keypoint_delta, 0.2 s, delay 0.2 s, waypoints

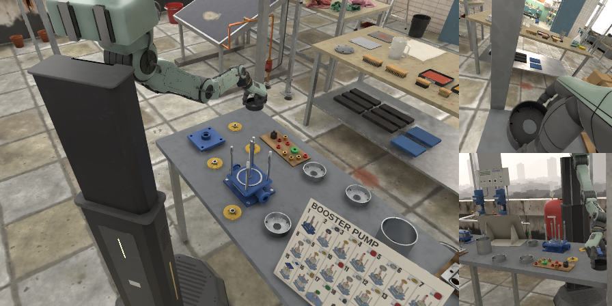R 138 960 1544, -7 97 25, 98 3 18, 64, tips 20 0 149, 19 113 150, 8 54 76, -13 52 67. Base. Camera 1049, 0 65 76, 100 0 0

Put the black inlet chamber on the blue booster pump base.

R500465501516501502485500497t501521501i501480501m500499501r500500500 B500500500
